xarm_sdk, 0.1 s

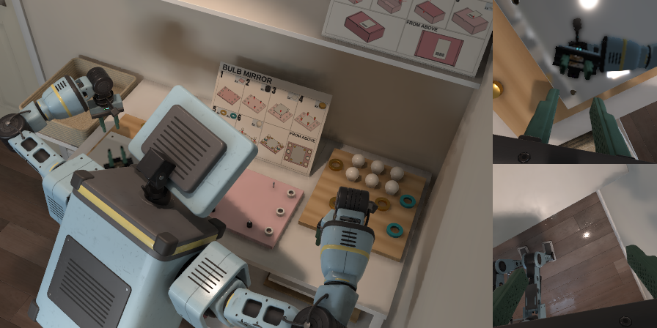R 365 -432 268, 0 0 -100, 0 -100 0, 110. L 391 521 105, 1 0 -100, -88 48 -1, 36. Base. Camera -417 -737 1470, 53 42 -74, 64 -77 2
right.set_servo_cartesian([364.7, -432.3, 267.7, 180.0, -0.1, -0.1])
right.set_gripper_position(850)
left.set_servo_cartesian([391.3, 520.8, 104.5, -179.2, 0.2, -118.9])
left.set_gripper_position(276)
base.move(0.0, 0.0, 0.0)

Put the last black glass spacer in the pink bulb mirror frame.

right.set_servo_cartesian([364.8, -432.4, 267.7, 180.0, 0.0, -0.1])
left.set_servo_cartesian([392.7, 528.4, 98.8, -179.6, 0.5, -120.7])
base.move(0.1, -0.1, 0.0)
